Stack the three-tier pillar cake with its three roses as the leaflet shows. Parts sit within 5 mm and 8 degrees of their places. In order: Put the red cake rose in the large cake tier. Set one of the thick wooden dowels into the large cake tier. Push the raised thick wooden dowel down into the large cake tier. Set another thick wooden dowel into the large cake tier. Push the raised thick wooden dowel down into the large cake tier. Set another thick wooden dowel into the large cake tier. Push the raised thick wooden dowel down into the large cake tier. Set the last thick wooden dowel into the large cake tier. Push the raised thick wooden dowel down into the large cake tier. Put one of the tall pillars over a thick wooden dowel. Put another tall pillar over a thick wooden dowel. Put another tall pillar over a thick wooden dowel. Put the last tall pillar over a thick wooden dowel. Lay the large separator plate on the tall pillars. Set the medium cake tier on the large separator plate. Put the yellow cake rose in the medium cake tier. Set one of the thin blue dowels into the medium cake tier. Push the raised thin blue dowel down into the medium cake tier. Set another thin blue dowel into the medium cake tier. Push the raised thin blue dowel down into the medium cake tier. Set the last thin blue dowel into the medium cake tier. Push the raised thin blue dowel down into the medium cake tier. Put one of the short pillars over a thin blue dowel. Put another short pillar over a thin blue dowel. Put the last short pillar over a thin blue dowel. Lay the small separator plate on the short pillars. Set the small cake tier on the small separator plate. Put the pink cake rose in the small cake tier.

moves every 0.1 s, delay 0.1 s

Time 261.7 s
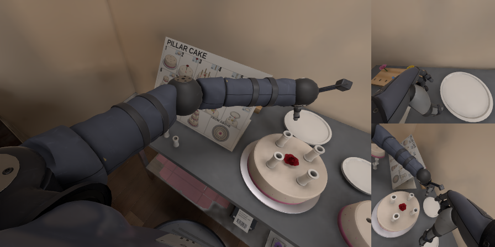C553 R605567296499600501485499599068t515490624i515602625m506544575r490540566l479539560e634539198 L602621356540592496491500400043t515493624i515414625m506456574r490460566l479461559e499573325 E525553

R527533531500504499500 L500529500
R527534531500504499500i500494500 L500521500500500499500
R526534531500504500500t499502498i500496500e501499524 L500511500
R526534531501504500500t499500499i500496500
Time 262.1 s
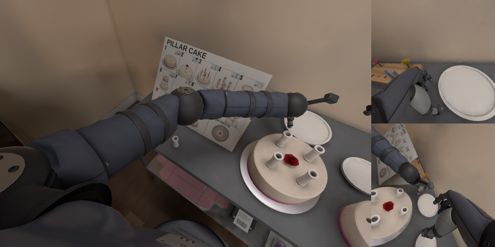C553 R616581309499600500490500599048t516504625i515590626m506544575r490540566l479539560e635540207 L602633356540591496491500400043t515493624i515414625m506456574r490460566l479461559e500579321 E525553

R527533532501504499500t500503500
R527535531500505499500t500502500i500497500m500500499
R526535531500505499500t500507500i500492500m500500498r500500498l500500498
R526535531501505500500t500501500i500499500m500500499r501500500l500500499
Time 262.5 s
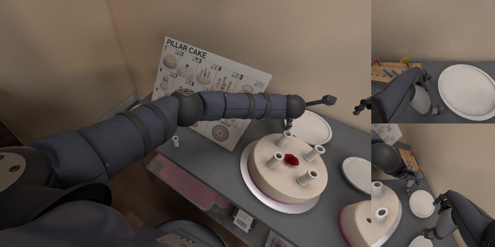C553 R627595322499600500496500600044t515506625i515586626m506544575r490540566l479539560e635542219 L602634356541591496491500400043t515493624i515414625m506456574r490460566l479461559e500580321 E525553

R526534531501504500500i500502500m500500501r500500501l500500501
R526535530500504499500t500498500m500500501l500500501
R525535530500504499500e491517538
R525536530501504499500e488519538
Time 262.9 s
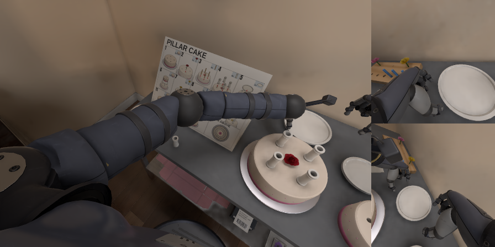C553 R638611335499600499502501600042t515507625i515585626m506544574r490540566l478539560e633548233 L602634356541591496491500400043t515493624i515414625m506456574r490460566l479461559e500580321 E525553

R525536530501504499500
R523537528501504499500
R518533522501503500500
R512527515500502500500
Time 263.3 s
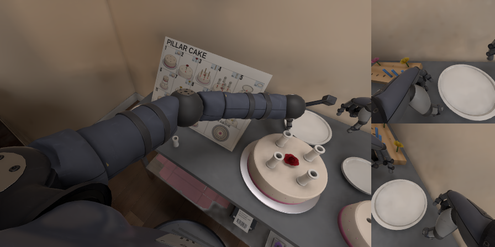C553 R649626347500600500508500600043t515507625i515586626m506544574r490540566l478539560e627558250 L602634356541591496491500400043t515493624i515414625m506456574r490460566l479461559e500580321 E525553

R506515508
hold
hold
hold
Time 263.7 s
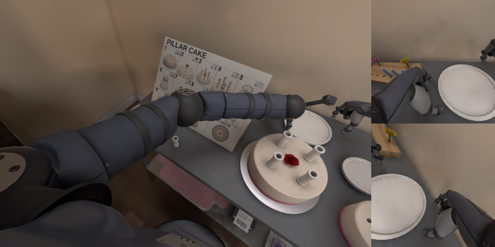C553 R652634351500600499509501600043t515507625i515586626m506544574r490540566l478539560e621565257 L602634356541591496491500400043t515493624i515414625m506456574r490460566l479461559e500580321 E525553

hold
hold
hold
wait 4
R500508501 L500508500
